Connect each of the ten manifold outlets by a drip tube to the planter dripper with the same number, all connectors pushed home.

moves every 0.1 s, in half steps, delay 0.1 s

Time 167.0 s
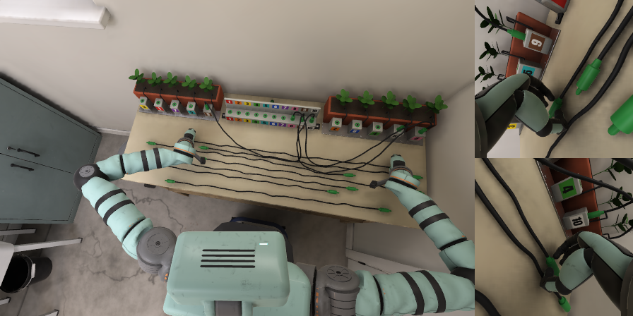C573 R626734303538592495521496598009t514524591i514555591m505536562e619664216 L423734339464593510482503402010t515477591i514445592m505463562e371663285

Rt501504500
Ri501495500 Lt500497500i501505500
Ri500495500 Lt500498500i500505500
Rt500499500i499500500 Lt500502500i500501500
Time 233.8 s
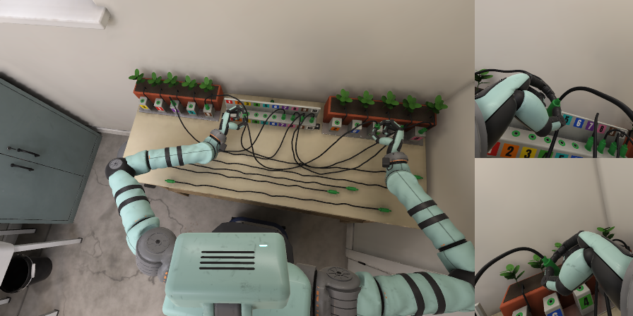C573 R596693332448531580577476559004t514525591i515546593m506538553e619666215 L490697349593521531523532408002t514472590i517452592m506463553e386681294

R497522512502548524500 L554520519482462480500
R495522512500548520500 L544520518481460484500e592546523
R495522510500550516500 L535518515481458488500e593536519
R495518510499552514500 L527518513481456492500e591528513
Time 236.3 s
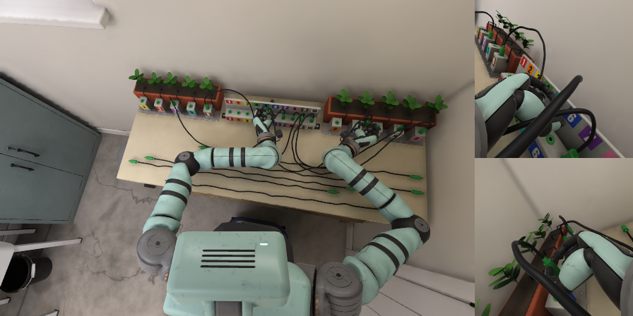C573 R595706341525520595596502474004t514525591i515546593m506538553e605692248 L510709359550526583586498449002t514472590i517452592m506462552e437696302

R484518517519500494500 L526510503500494500500
R487514511513500495500 L518508500
R491510505508500497500 L510506499500498500500
R494504501 L502502498
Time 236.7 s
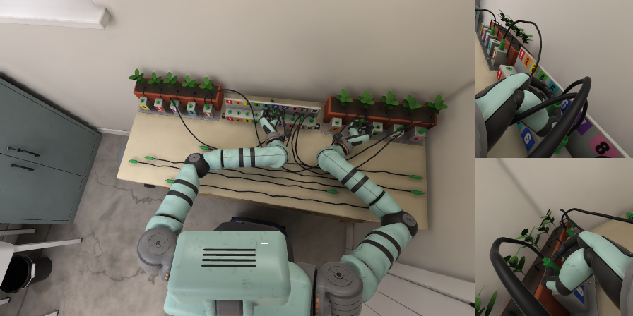C573 R594710344526510596596501474004t514525591i515546593m506538553e601697250 L515712359547526584587498451002t514472590i517452592m506462552e443697300

hold
hold
hold
hold
R498498498 L498504496
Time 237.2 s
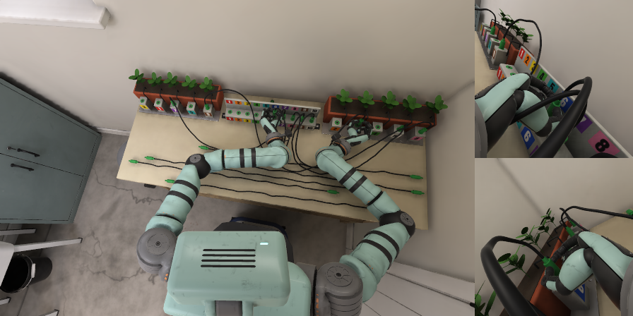C573 R593710344526509596596501474004t514525591i515546593m506538553e601698250 L515712359547526584587498452002t514472590i517452592m506462552e444697300

R498500500 L498512496
R498502500 L498512496
R498502498 L498508496498500500500
R498502498 L498508498496500498500
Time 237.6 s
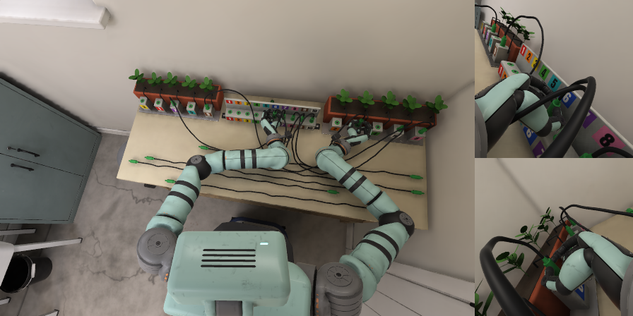C573 R593711344526509596596501474004t514525591i515546593m506538553e600698250 L515715359547527584587498452002t514472590i517452592m506462552e444699299

R496504498 L498506500496500498500
R496506498 L496504502494500497500
R498506500498500502500 L496506504490500497500e500498502
R498506502 L498508504492500497500
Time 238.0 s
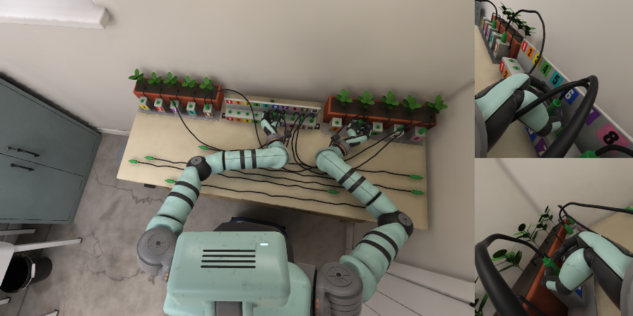C573 R593713344526509596596501474004t514525591i515546593m506538553e600699250 L515717359548529583587494452002t515472590i517452592m506462552e444699299

R498508502496500502500 L498510504494500497500
R498510500 L498510502
L498510500
hold
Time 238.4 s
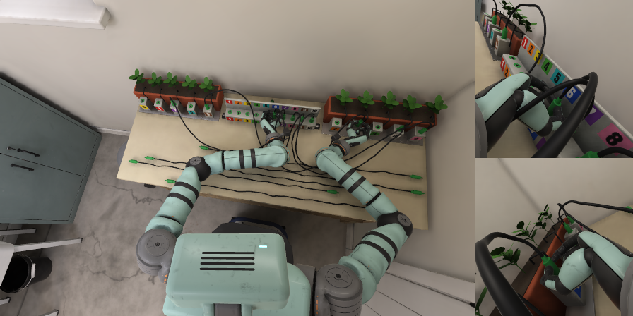C573 R594714344526511596596501474003t516526591i515546593m506538553e600699250 L515718359548531582587491452002t516472590i517452592m506462552e444699299

hold
R498500500t500512494i502488492 L498502500t500486494
R498496498t500504499i501496498 L498498498t500490496i500510494m500501502
Rt500499500i500501500 Lt499498499i499501498m500501505
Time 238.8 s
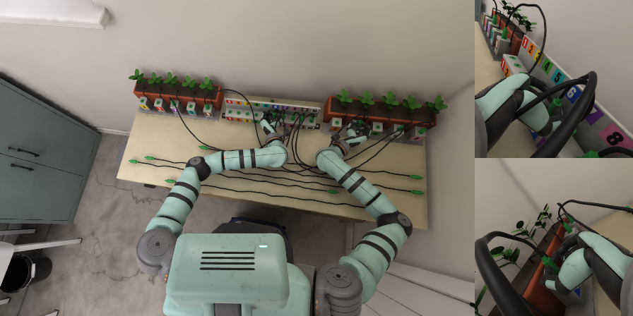C573 R593714344526512596596502474004t516525591i516546593m506538553e600699250 L515717359548532582587491452002t515472590i516452592m506462553e444699299

Rt500498500 Lt500504501i499493500m500502507
Rt500498500i499502500 L498500498t499505501i499492500m500500505
Rt500497500i499502500 Lt499505501i499493500m500500505
Rt499494500i499507499m500500502 Lm500500504
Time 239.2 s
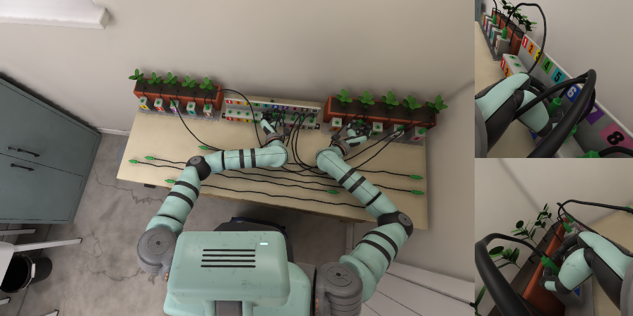C573 R594714344526512596596502474007t516523591i515548593m506538553e600699250 L515718360548532582587491452010t514476591i514444592m506463559e444699299

R498494498t499495499i499509499m500499505 Lt500501500i500499500
Rt499498499i500507499m500498506 Li500501500
Rt500503499i500503499m500499506
R498494500t500505500m500500505 L498494498
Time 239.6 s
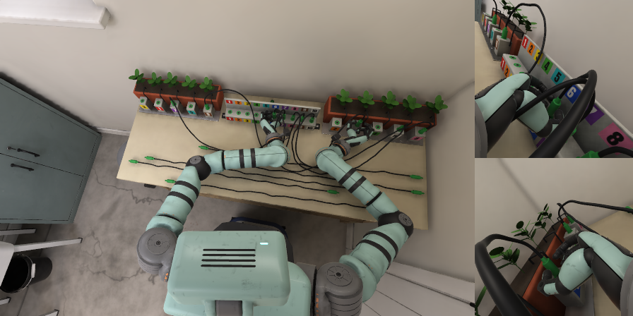C573 R594714344526512596596502474014t515519591i515556592m506536558e600699250 L515718359548532582587491452011t514477591i514444592m506464562e443699299

R496486502 L496486498
R494476503 L496480496
R494476503 L496480496
R496484502m500500501 L496486498
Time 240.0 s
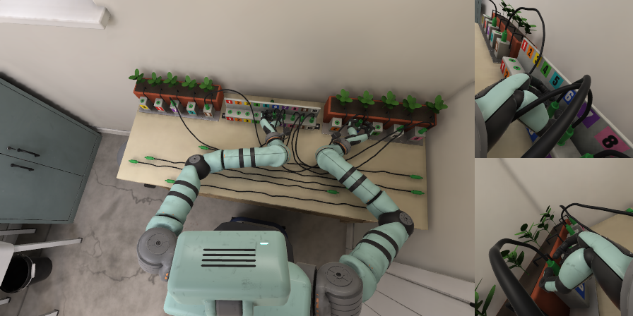C573 R593710345526512596596502474010t515523591i515556591m506536562e600698251 L515715359548532582587491452011t514477591i514444592m506464562e443698300

R498490500 L498492498
L498494498
hold
Rt500502500i500498500 Lt500497500i500503500
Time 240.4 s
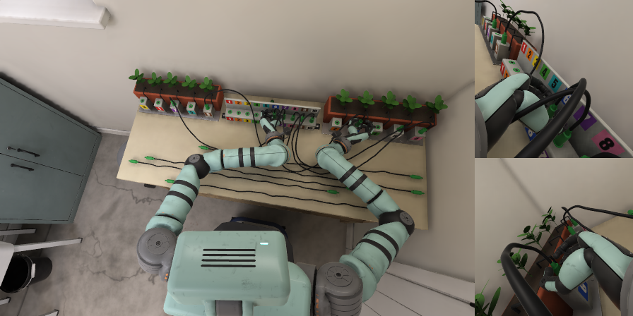C573 R593710345526512596596502474010t515523591i515556591m506536562e600698251 L515714359548532582587491452011t514477591i514444592m506464562e443697300

Rt500502499i500498499 Lt500495500i500505500
Rt500507497i501493497m500500498
Rt500500499i500499500m499500500 Li501505500
Rt500504499i501495499m500500499 Li501505500
Rt500498502i500501502m500500501 Lt500499500i500505500
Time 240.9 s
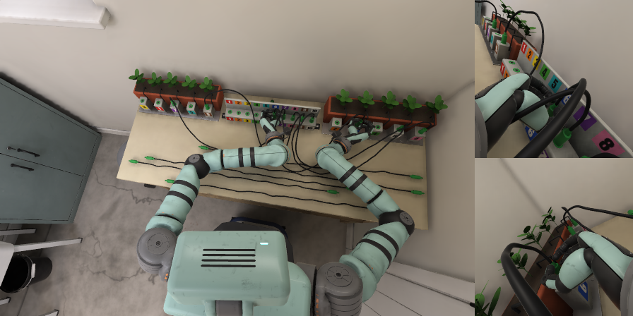C573 R593710345526512596596502474004t515527589i515552590m505536562e600698251 L515714359548532582587491452003t514473591i515450592m506464562e443697300

Rt500502500i500497500 Lt500498500i500505500
Rt500498501i500502501 Lt500497500i500505500
Ri500502501 Lt501496500i501505500
Lt501497498i501503498
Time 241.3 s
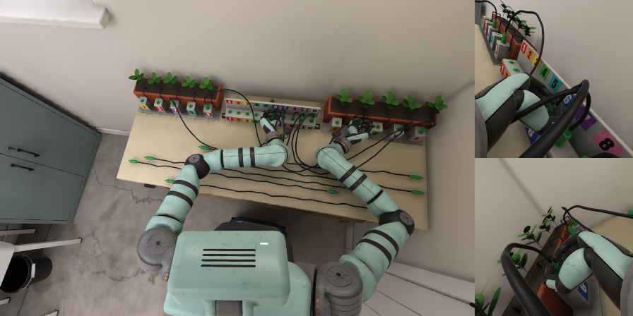C573 R593710345526512596596502474004t515527590i515551591m506536562e600698251 L515714359548532582587491452000t514471591i516455592m506464562e443697300

Lt501490495i502509494m500500498
Lt502484491i503514490m500500497
Lt502484491i503515490
Lm500500497
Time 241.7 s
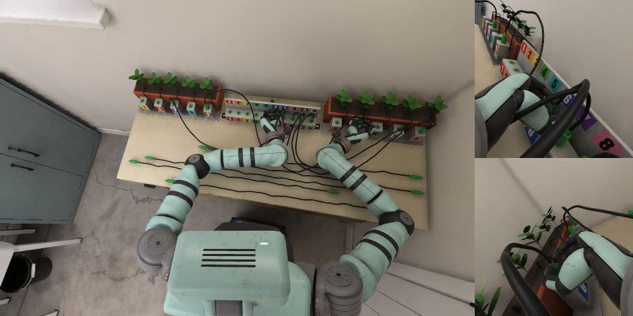C573 R593710345526512596596502474006t515526590i515553592m505536562e600698251 L515714359548532582587491452000t515470590i516456592m506464560e443697300

Lm500500497
hold
Lm500500497
hold
hold
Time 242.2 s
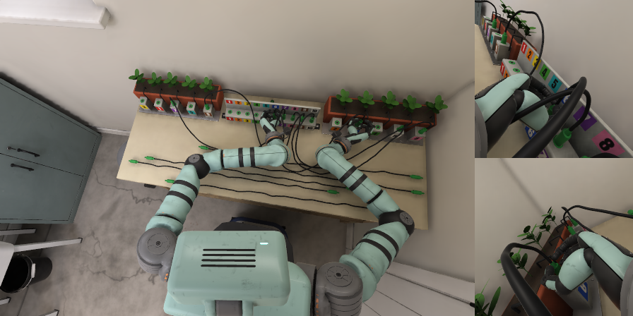C573 R593710345526512596596502474006t515526590i515553592m505536562e600698251 L515714359548532582587491452000t515470590i516456592m506463556e443697300

Lm500500498
L498498498
L500500500
L502504502m500499499
R498496500 L500512502
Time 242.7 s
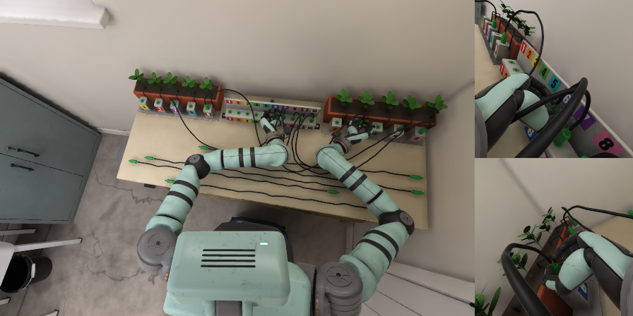C573 R593709345526512596596502474006t515526590i515553592m505536562e600698251 L515714359548531582587492452000t515470590i516456592m506463554e443698300

R498496502 L498518500
R498496504 L496524500
R497498506 L496528502
R499500506 L495528506
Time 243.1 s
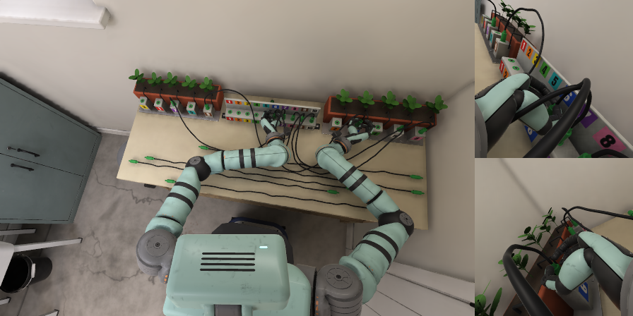C573 R593709345526511596596502474006t515526590i515553592m505536562e600698252 L515716359549531582587492451000t515470590i516456591m506462553e444699299

L497524506
L498524504
Rt500503500i500497500 L496520500m500500499
R498500502t500505500i500495500 L498512498t500489496i501508495m500500501
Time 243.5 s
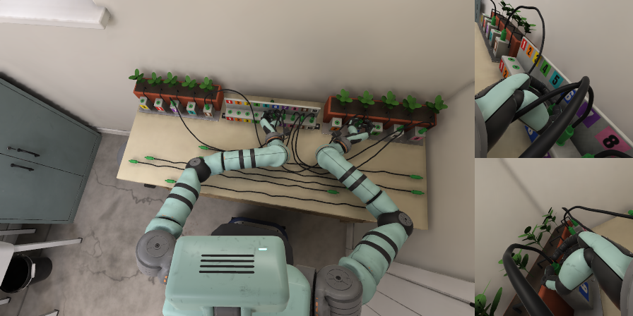C573 R593709346526511596596502474005t515526590i515553592m505536562e599698252 L515716360549531582587492451000t516470589i516457591m506462553e444700299

R498498498t500505500i500495500 L498502498t499499499i499497499m500501506e502492504
Ri501495500 L498496498t499506501i499489501m499500507
R498494496t499500500i501495500 L498492498t499507502i498488501m499499506
Rt500500499i500498499 Lt499507502i498489501m500500505
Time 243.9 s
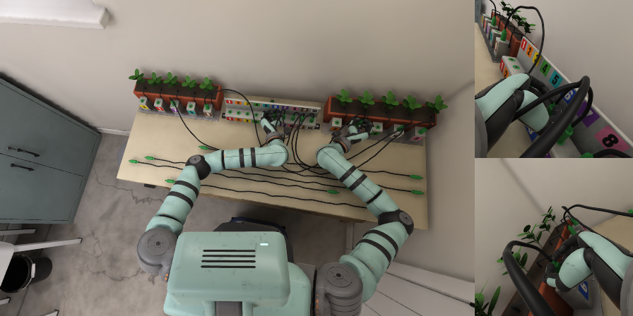C573 R593710346526512596596502474000t515530591i516547593m506536562e600698251 L515716360548532582587491452006t515474590i516448591m505463559e444698300

Rt501506496i501493495m500500498 L496490496t500503500i499496500
Rt501512493i502488492m500500497 Lt500501500m500501502
Rt502514493i503487492 L496496496i500501500
R496498498t501511495i502490494m500500497
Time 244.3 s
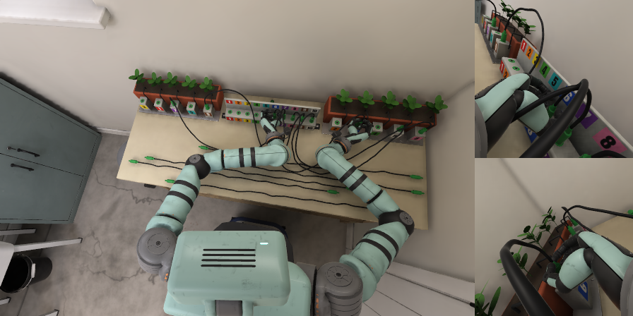C573 R593710345526512596596502474000t515531589i516545591m506536560e600698251 L515715359548532582587491452010t515477591i515444591m505463563e443698300

R496502498t501506498i501494497m500500497
R498510500 L498498500
R498520500t500507497i501493496m500500497 L500498502
R500526500t500509496i501491495 L500498504
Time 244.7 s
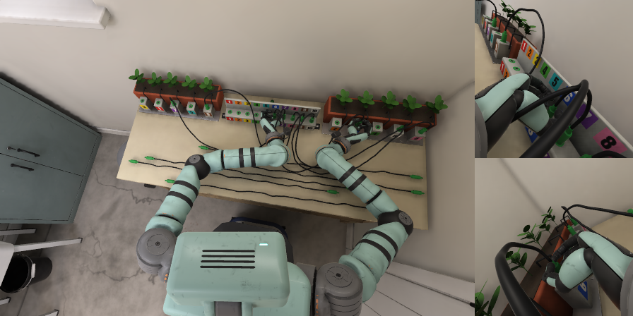C573 R593710345526511596596502474000t516531590i516545591m506536557e600698251 L515715359548531582587491452010t515477591i515444591m505463563e443698300

R502530500t500511495i502490494m500500497
R504530502t500512494i502489493 L502500504
R508526503t498514493i499487492m500501498
R504520498498500502500t498515492i501486490
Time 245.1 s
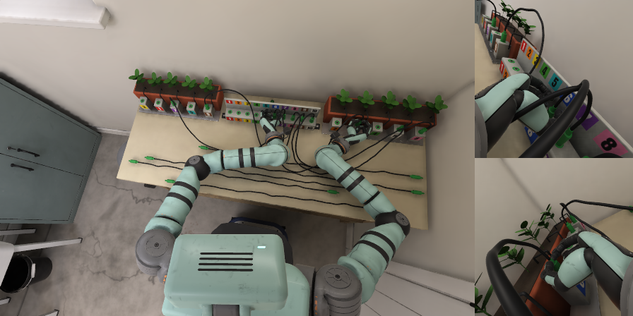C573 R593712346526511596597501474000t518531590i516545591m506537554e599700251 L515715360548531582587491452010t515477591i515444591m505463563e444698300

R501518494t499514492
R498508496t498509495i501491494m500500502 L502500500
R498496496t497500499i499502498m500499506 L500498498
R496492496t497493502i499509500m500499507 L498496496
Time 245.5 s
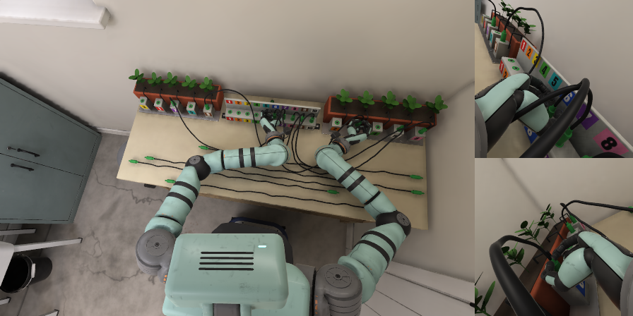C573 R593712346526512596597502474000t517531589i517546591m506537555e599699251 L515716360548532582587491452010t515477591i515444591m505463563e444698300

R496488496t497492502i499510500m500499506 L499494494
R497488494t497491502i498509501m500500504
R497490494t498496500i498504501
Rt500499499i499501500
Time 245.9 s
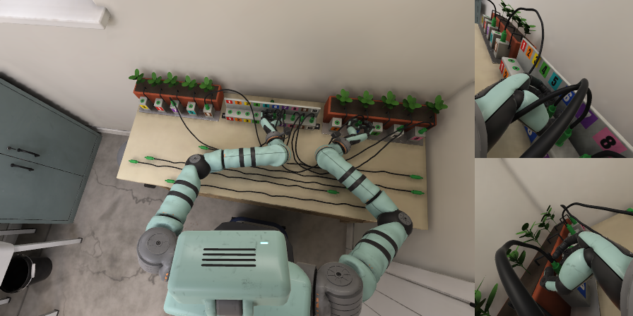C573 R593711345526512596597502474010t514523591i515556591m506536561e600699251 L515715359548531582587491452010t515477591i515444591m505463563e443698300

Ri500499500
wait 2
R495496487e504494500 L493498487
R490494477 L486496479
R489494467 L481494470
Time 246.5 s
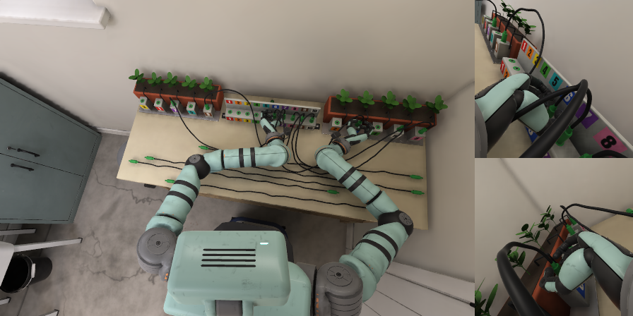C573 R593711344526512596597502474010t515523590i515555591m506536562e600698250 L515715359548532582587491452010t515477591i515444591m505463563e443698300

R488494463500498500500 L477494466
R493494471498492498500 L482494474504508498500
R498492484498484496500 L487494487508520497500
R501492490496474496500 L487494493511530495500e440514498
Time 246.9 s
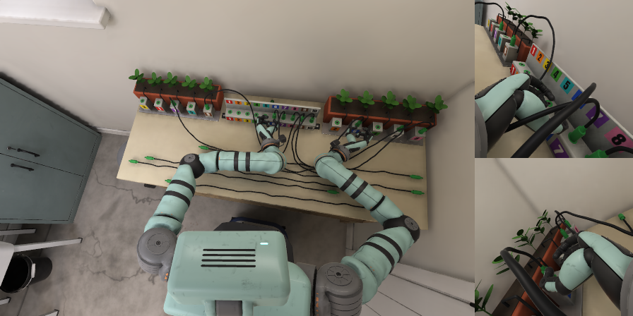C573 R591710337521512597598501478010t515523590i515555591m506536562e605697244 L511714352552529580585492447010t515477591i515444591m505463563e435699301

R501490488497466494500 L483494492513538495500
R503488486495462491500 L477490488517544496500
R507484487495460489500 L473484485518548498500
R509478487493458487500 L469480485520550500500
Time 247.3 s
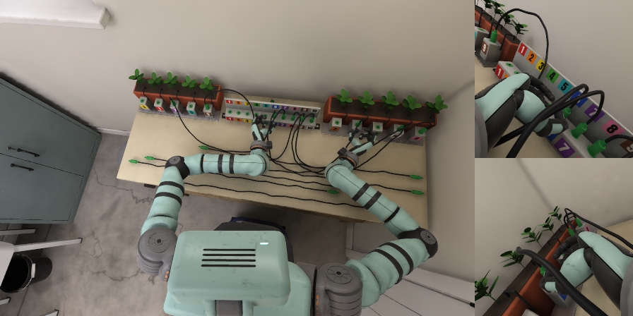C573 R591708335497515599600495504010t515523590i515555591m506536562e613688233 L508713350575520563565497424010t515477591i515444591m505464563e416701299

R511476487491458485500 L465478487520550500500e403472488
R515476489492458483500 L461474486522548502500e407460487
R519472490492460481500 L457472486521548506500e413458481
R523468488490462479500 L453466485523548508500e418456478
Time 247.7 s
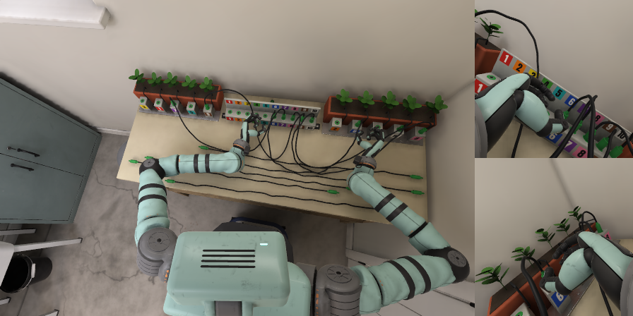C573 R593704333469523592592485535010t515523590i515555591m506536562e618674222 L501708346593514535533511406010t515477591i515444591m505464563e395694296

R529464489488462475500 L447462485525546511500e422456472
R533464489485464472500 L443460484525544515500e429462467
R539462488485466470500 L441456484526542519500e438476460
R544462486485470468500 L443456486526538523500e448500455
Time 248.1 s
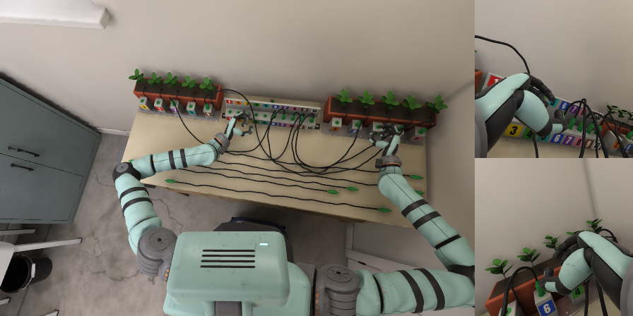C573 R600698330451540578575474561010t515523590i515555591m506536562e619660215 L490700341598520504498529404010t515477591i515444591m505464563e379685289

R548466485481474466500 L445458487524532526500e463536450
R554470483480478462500 L443464488523524530500e472542455
R560472480478480460500 L443466490523520534500e477512470
R563476474476482459500 L451466487522518538500e477464488
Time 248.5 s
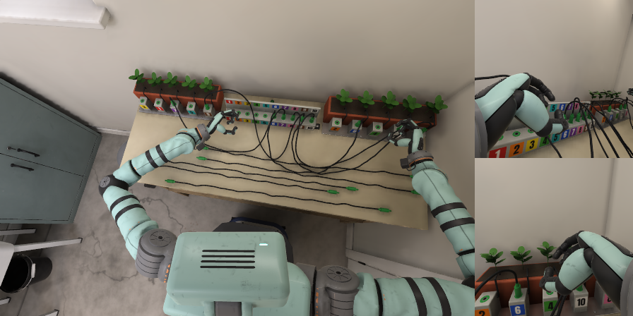C573 R610692327451560563556467576010t515523590i515555591m506536562e619655211 L479694339592539490473541413010t515477591i515444591m505464563e373689281

R565480470474486457500 L459472488522512542500e476428498
R563488468472490457500 L469482491518506546500
R559494468472492459500 L477490494515500548500
R555500467472494461500 L482496496513494550500
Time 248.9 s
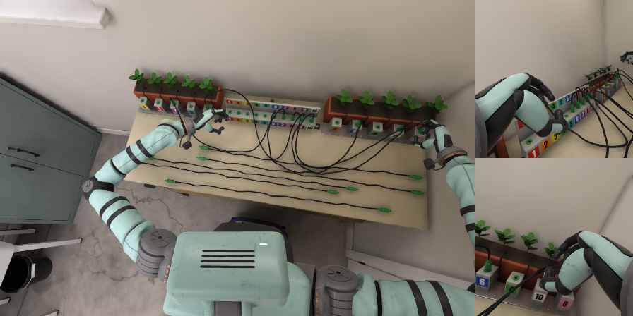C573 R626689320470586542535469589010t515523590i515555591m506536562e618649210 L468690337570571491450540423010t515477591i515444591m505464563e367670279

R549504469473498463500 L490500497511490549500
R541508472475498465500 L496504500507484549500
R535508475477498468500 L502506502505482549500
R528510479477500470500 L506508503505480549500
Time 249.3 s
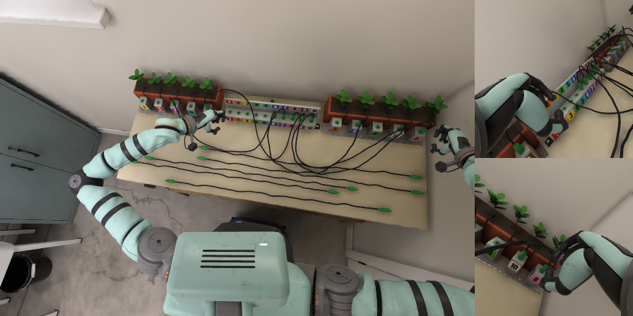C573 R637691314492596525526478594010t515523590i515555591m506536562e617648210 L466691337544590501444528422010t515477591i515444591m505464563e369661282

R524512480479500470500 L508510501503476549500
R518510482481500472500 L510510503501474546500
R514508483482500474500 L510510503499474546500
R509508487484500476500 L510508501499472546500
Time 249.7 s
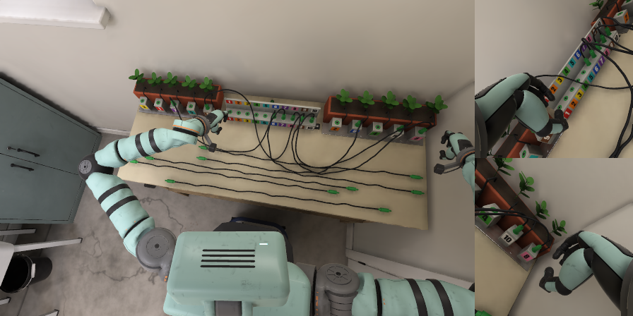C573 R644694309516598508521489597010t515523590i515555591m506536562e617648211 L467694338504600508454509412010t515477591i515444591m505464563e384656295

R507506491486500477500 L510506501500470544500
R503502494488498479500 L506504501498470538500
R498500496492498483500 L504504498497474532500
R496498496493500487500 L502502498498480524500
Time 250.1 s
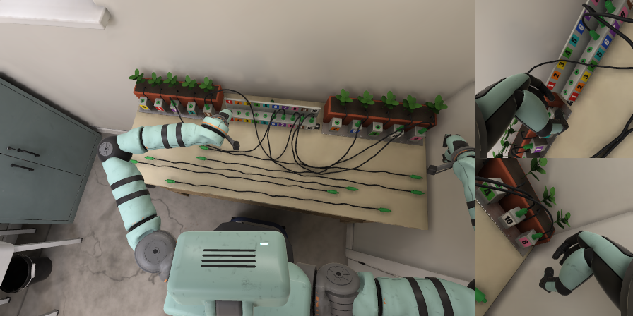C573 R646696308533595498519495598010t515523590i515555591m506536562e618649213 L468696339472596504473497404010t515477591i515444591m505464563e401648303

R496498496495500491500 L500500498498486516500
R496496498 L498498498499492508500
hold
hold
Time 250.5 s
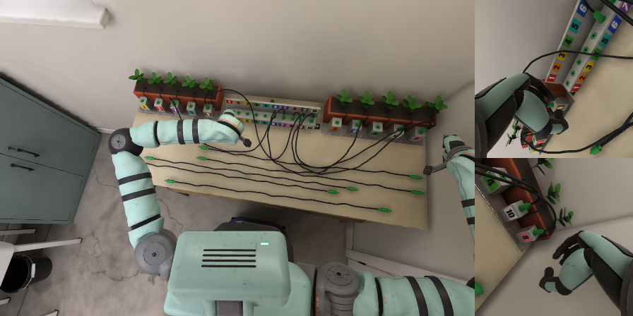C573 R646696307537593496519497598010t515523590i515555591m506536562e618650213 L468696339462593500483493402010t515477591i515444591m505464563e406646305

hold
B498504500
B492515500
B485528500
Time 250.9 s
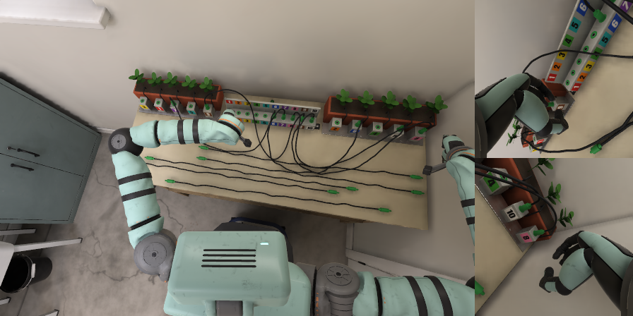C573 R645698307536593495519497598010t515523590i515555591m506536562e615650212 L467697339462592500483493402010t515477591i515444591m505464563e403646304

B480539500
B477544500
B478542500
B482534500
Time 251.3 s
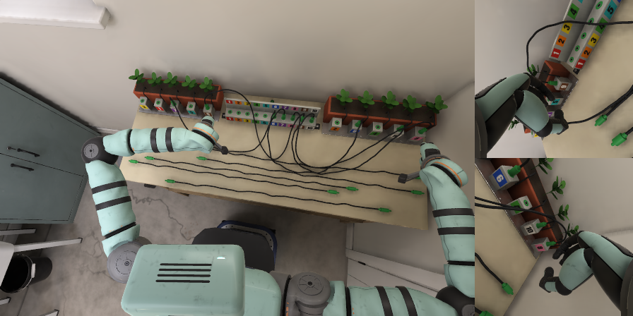C573 R622695300538592496519497598010t515523590i515555591m506536562e596649206 L444696332463593501483494402010t515477591i515444591m505464563e383646298

B489521500
hold
hold
hold
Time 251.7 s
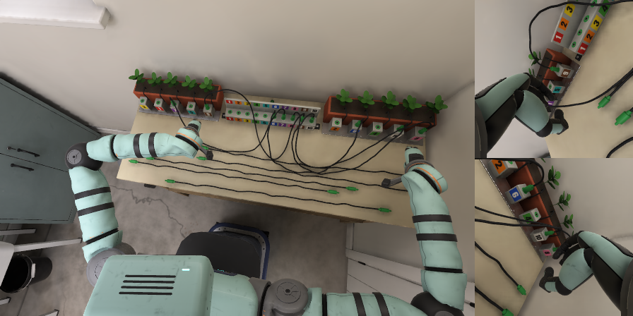C573 R618697299537593495519497598010t515523590i515555591m506536562e590651205 L440697331462593500482493402010t515477591i515444591m505464563e379646296

hold
hold
hold
hold
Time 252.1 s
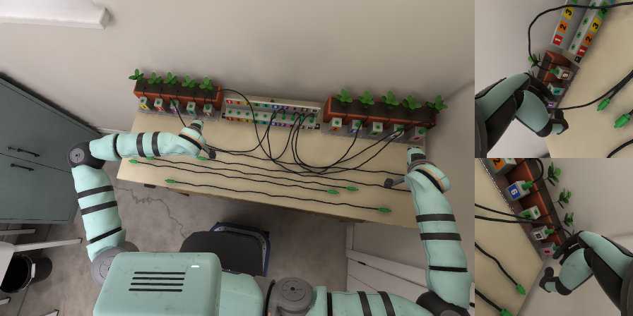C573 R618696298537593496519497598010t515523590i515555591m506536562e590650204 L440696330463593500483493402010t515477591i515444591m505464563e378646296

hold
hold
hold
R508484485504498500500 L495486493502502500500
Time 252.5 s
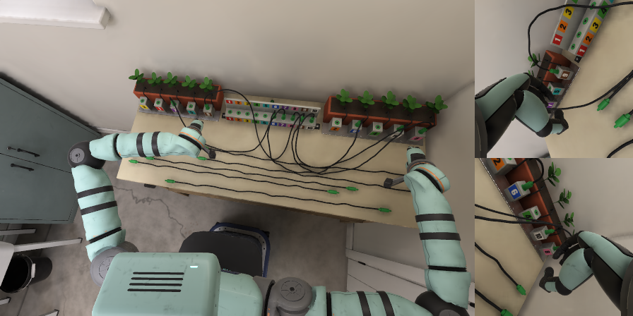C573 R619697299537593496519497598010t515523590i515555591m506536562e590650204 L441696330462593500482493402010t515477591i515444591m505464563e378646296

R523480474510498501500 L493480489504504498500
R545506468510498503500 L495502487
R565540470508498503500 L497538492504500498500
R574568485504498500500 L498570500
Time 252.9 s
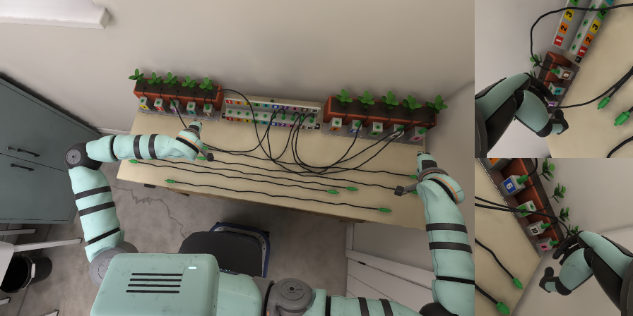C573 R628699293535594502517491598010t515523590i515555591m506536562e589647200 L440698329463593504481496402010t515477591i515444591m505464563e377647296

R569586497 L498588504
R552588505496502498500 L495592506498498500500
R534578505492504495500 L496584504496498502500
R518560504492504495500 L496564502
